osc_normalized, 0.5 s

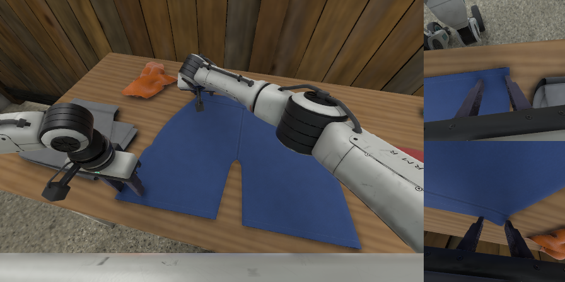R 716 33 793, 63 -5 -78, 8 100 1, 50. L 324 224 786, 0 0 -100, 18 98 0, 50. Base. Head 0 55. Camera 143 0 1265, 58 0 -81, 0 -100 0

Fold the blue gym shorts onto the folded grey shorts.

[0.018, -0.001, -0.027, 0.000, 0.000, 0.000, 0.22, -0.001, 0.000, -0.029, 0.000, 0.000, 0.000, 0.22, 0.000, 0.000, 0.000, 0.000, 0.000]
